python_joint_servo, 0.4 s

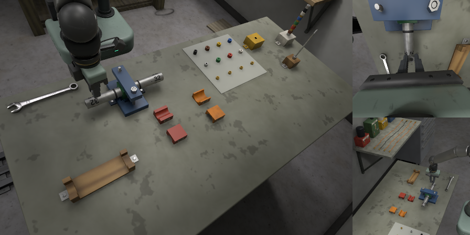R joints 20 9 8 120 -2 50 -105, 433 -89 101, 1 0 -100, 100 7 1, 16. Torso joints 499. Camera 861 -184 631, -37 41 -83, 54 82 17
arm.servo_j([0.353, 0.166, 0.143, 2.093, -0.031, 0.879, -1.830])
arm.gripper.move(0.016)
torso.move(0.499)

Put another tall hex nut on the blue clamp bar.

arm.servo_j([0.319, 0.035, 0.244, 2.181, -0.005, 0.925, -2.296])
arm.gripper.move(0.012)
